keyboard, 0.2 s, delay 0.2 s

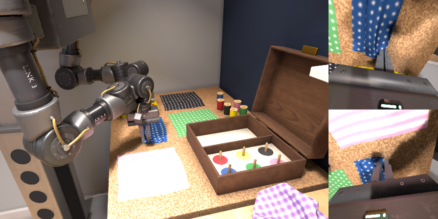R -96 448 683, 0 100 0, -98 0 -19, 9. L -120 448 844, 1 100 -7, -98 0 -19, 2. Camera 461, -3 44 90, 100 6 0

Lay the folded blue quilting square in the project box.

R> d7 r13 w2 l3 x1 L> d2 r13 w1 k1 l2
